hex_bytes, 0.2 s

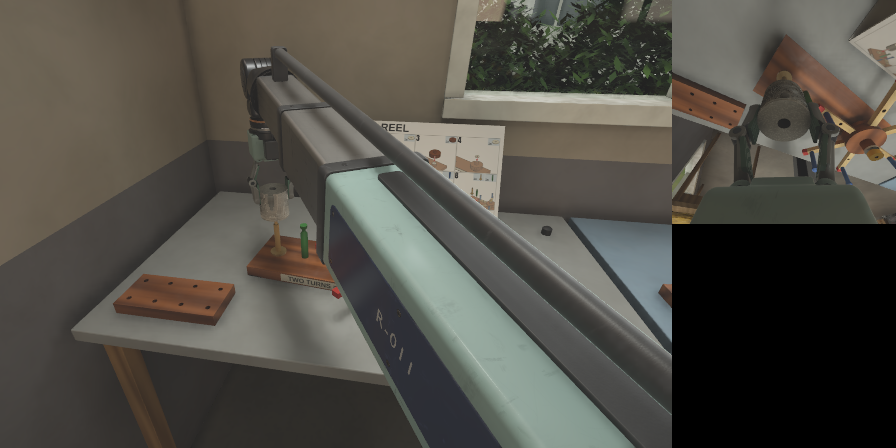R -131 323 702, 0 100 0, 93 0 37, 57. Base. Camera 494, 0 49 87, 100 0 0

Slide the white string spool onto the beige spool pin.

8017FF837800800800765800800800
